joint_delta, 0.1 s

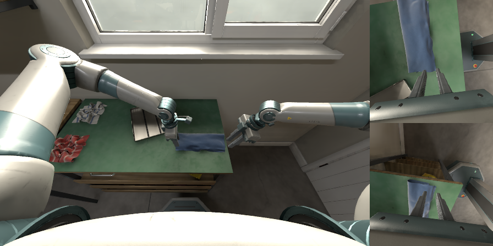R joints 87 62 -113 124 -96 53 -29, 460 -249 90, -1 32 -95, -100 0 1, 31. L joints 95 22 -120 119 78 -57 10, 468 43 87, 0 -11 -99, -100 0 0, 31. Torso joints 771. Base. Head 0 52. Camera 131 -2 689, 61 0 -79, 0 -100 0

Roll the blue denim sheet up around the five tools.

R512403474535396593683495 L492458491489497473532495 B500500500 E501500
